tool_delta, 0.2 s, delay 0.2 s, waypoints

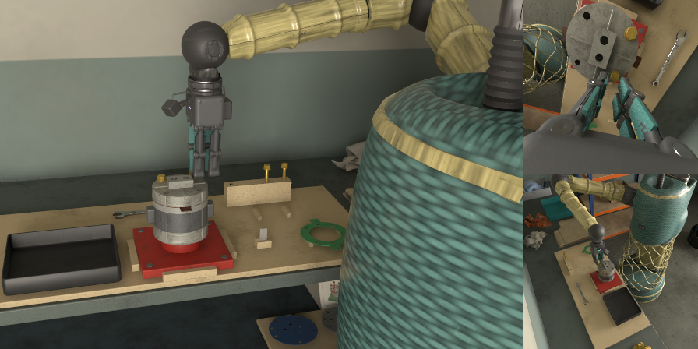R -97 461 1143, -1 100 0, -33 0 94, 19. Base. Camera 642, 1 38 92, 100 -3 0

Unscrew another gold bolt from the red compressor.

R503511500501500437488 B500500500
